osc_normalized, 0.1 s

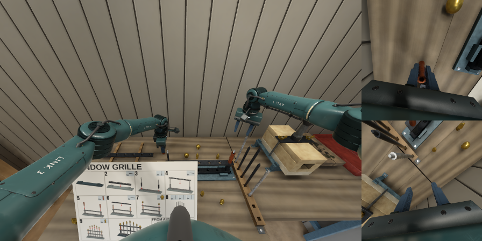R 593 -327 182, 0 0 -100, 48 88 0, 49. L 592 102 40, 0 1 -100, -100 0 0, 17. Base. Camera 116 -1 614, 80 0 -60, 0 -100 0

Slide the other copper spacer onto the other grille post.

[0.003, -0.001, 0.000, 0.000, 0.000, 0.000, 0.10, 0.000, 0.000, 0.000, 0.000, 0.000, 0.000, 0.84, 0.000, 0.000, 0.000]
